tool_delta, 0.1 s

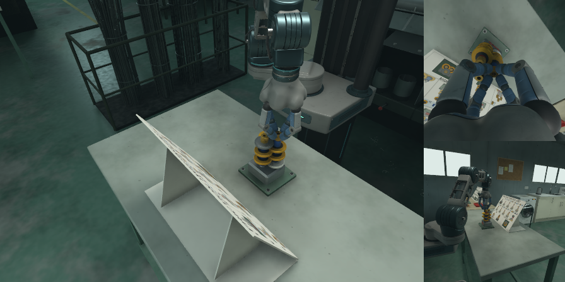R 147 477 582, 0 100 -1, 51 -1 -86, 16, tips 0 -18 157, 17 0 157, 0 17 157, -18 0 158. Base. Camera 1503, -4 65 76, 100 6 0

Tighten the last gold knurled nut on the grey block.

R500498500501500557485t500503499i494500497m500494497r507500497 B500500500
